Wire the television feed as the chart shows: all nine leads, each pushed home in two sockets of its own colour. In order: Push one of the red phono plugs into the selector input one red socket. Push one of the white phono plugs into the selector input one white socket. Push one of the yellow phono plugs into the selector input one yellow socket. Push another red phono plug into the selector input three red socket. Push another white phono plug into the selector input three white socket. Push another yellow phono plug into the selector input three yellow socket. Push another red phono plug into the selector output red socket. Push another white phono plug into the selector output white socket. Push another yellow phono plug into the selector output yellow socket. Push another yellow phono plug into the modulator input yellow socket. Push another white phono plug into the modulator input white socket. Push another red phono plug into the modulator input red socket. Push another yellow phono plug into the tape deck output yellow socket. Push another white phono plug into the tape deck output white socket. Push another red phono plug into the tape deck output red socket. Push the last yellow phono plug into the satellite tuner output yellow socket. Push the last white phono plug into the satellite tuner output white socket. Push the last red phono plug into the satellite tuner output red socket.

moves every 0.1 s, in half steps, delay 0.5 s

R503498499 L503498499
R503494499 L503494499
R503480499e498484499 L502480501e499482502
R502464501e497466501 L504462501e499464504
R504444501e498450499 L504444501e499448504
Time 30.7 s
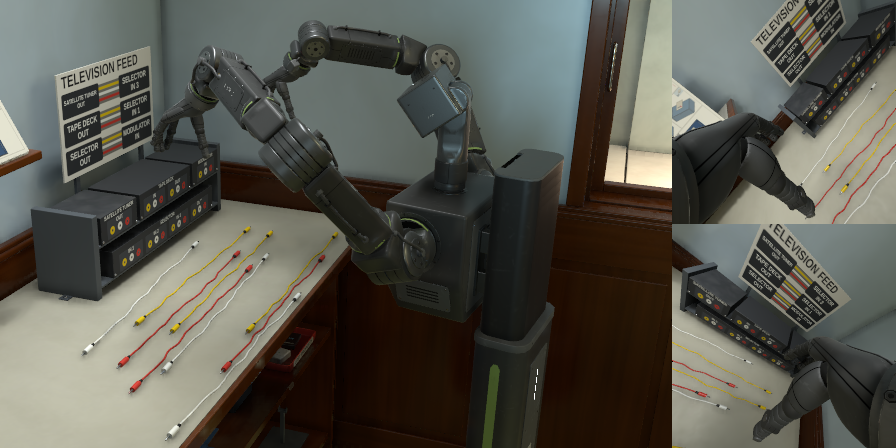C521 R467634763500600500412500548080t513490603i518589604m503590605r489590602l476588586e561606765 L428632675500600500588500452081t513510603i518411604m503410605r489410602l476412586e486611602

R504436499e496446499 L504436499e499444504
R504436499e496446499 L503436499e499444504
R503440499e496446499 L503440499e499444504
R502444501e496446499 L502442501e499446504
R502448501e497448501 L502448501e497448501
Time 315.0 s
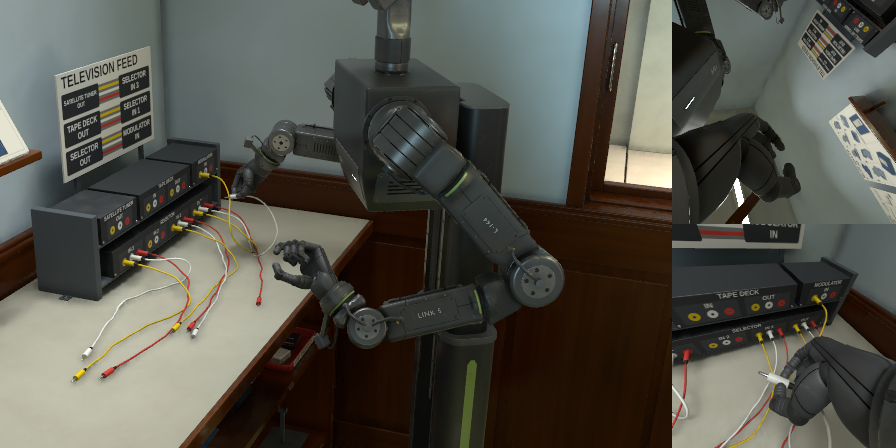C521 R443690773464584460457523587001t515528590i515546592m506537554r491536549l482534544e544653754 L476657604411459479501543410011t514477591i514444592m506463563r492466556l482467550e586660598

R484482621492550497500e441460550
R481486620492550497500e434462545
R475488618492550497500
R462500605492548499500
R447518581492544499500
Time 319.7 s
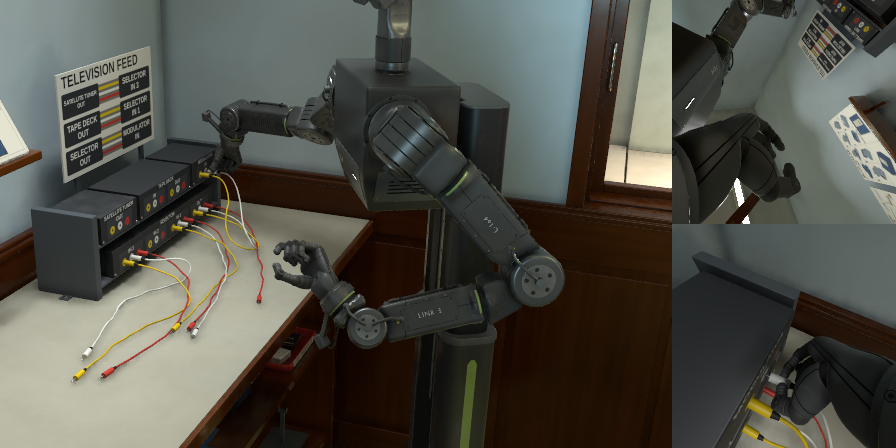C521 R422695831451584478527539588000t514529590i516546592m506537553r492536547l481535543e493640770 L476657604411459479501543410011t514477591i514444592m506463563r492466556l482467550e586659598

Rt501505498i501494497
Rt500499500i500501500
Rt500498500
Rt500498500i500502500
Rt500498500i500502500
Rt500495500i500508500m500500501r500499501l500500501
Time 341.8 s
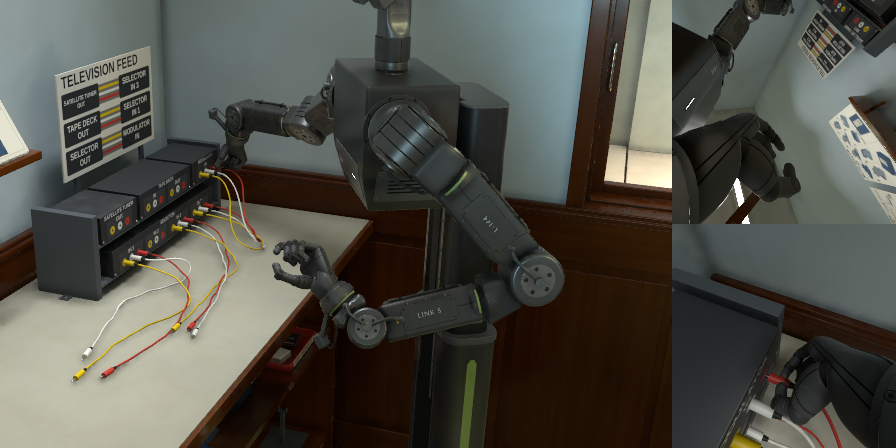C521 R424695839447583482531539587001t514529590i516546592m505538553r491536547l481535543e490639769 L476657604411459479501543410011t514477591i514444592m506463563r492466556l482467550e585659598

Rt500498500i500502500
Rt500495500i499507500m500500501r500499501l500500501
Rt500494500i499507500m500499504r500498503l500500502
Rt500497500m500498506r500499505l500499503
Rt501500500m500499506l501498505
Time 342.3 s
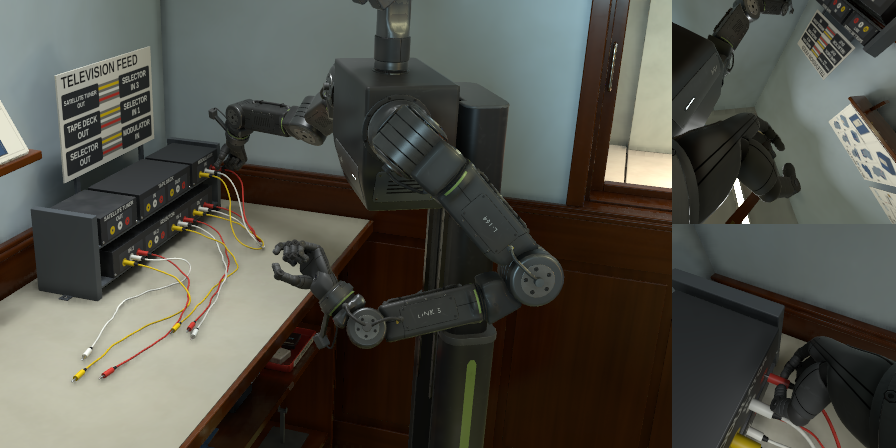C521 R424695839447583482531539587003t514527591i516548592m505538553r491536547l481535543e490639769 L476657604411459479501543410011t514477591i514444592m506463563r492466556l482467550e585659598

R501498496m500500505r500500502
R506500494503500505500r500500502l500500502
R516500491504502512500t500501500m500500502l500500501
R523500489507502517500r500500502l500500501e566528503
R524498491507504517500m500500501r500500502l501499502e563526500
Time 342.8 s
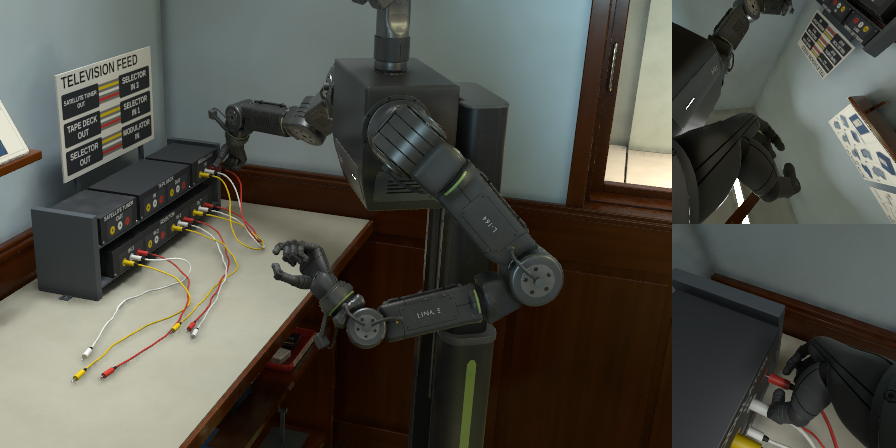C521 R424695839447583482531539587011t514522591i515555592m505536558r492534551l481535545e490639769 L476657604411459479501543410011t514477591i514444592m506463563r492466556l482467550e585659598

R519498494504502512500l500500501
Rl500500501
R503498497r500500501
hold
hold
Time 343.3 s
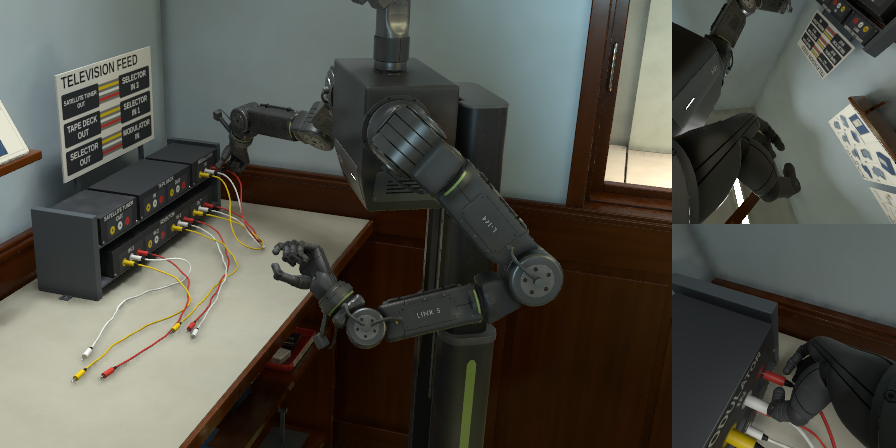C521 R426695838442580485529539587010t515523591i515556592m505536562r492534554l482533549e496642769 L476657604411459479501543410011t514477591i514444592m506463563r492466556l482467550e585659598

Rt500502500i500497500
Rt500505500i500494500
hold
Ri501494500
Ri501494500
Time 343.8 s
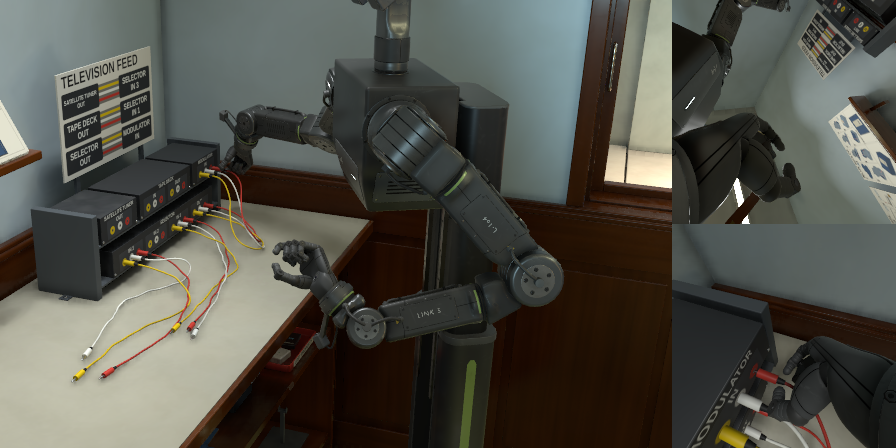C521 R428695837438577486529539588010t515523591i515556592m505537562r492534555l482533550e502645769 L476657604411459479501543410011t514477591i514444592m506463563r492466556l482467550e586659598

Ri501494500
Rt500501500i501494499
Rt500503500
Rt500500499i500499499
Rt501509495i502491494m500500499r500500499l501500499
Rt502516490i503484488m500500497r500500497l501500498
